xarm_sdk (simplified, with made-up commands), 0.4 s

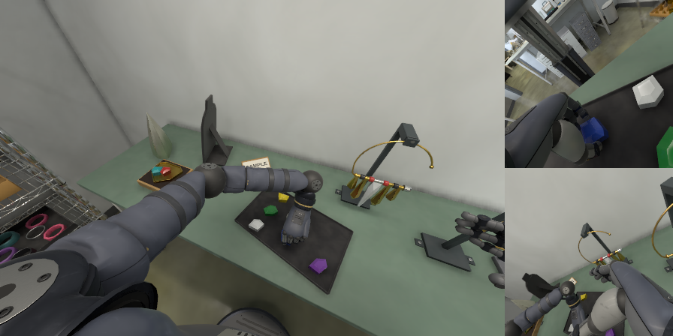R 334 -279 355, 20 94 -28, 95 -26 -16, 96, tips 15 -12 123, 21 106 124, 4 106 125, -13 107 122, -28 104 102. L 413 -12 24, 0 0 -100, 99 -12 0, 22, tips 15 -21 125, 15 -72 126, 7 -44 69, -10 -40 62, -21 -40 56. Base. Camera 128 25 620, 68 22 -70, 31 -95 0
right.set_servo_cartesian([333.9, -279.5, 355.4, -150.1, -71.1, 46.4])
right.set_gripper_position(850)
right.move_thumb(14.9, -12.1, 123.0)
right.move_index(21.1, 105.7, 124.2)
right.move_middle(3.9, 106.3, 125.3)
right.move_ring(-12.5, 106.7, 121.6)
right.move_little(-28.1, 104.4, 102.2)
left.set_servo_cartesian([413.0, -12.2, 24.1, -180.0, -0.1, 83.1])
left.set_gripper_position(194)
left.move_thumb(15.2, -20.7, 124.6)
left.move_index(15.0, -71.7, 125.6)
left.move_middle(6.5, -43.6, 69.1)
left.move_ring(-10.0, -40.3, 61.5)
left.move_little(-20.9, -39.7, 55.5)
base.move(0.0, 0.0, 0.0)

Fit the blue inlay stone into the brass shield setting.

right.set_servo_cartesian([333.9, -279.3, 355.5, -150.2, -71.1, 46.5])
right.move_thumb(14.9, -12.0, 123.1)
left.set_servo_cartesian([413.2, -12.5, 28.4, -180.0, -0.1, 83.1])
left.set_gripper_position(66)
left.move_thumb(15.8, -27.5, 123.5)
left.move_index(15.6, -65.8, 124.9)
left.move_middle(6.5, -44.1, 66.7)
left.move_ring(-10.0, -41.3, 58.7)
left.move_little(-21.0, -40.8, 53.5)
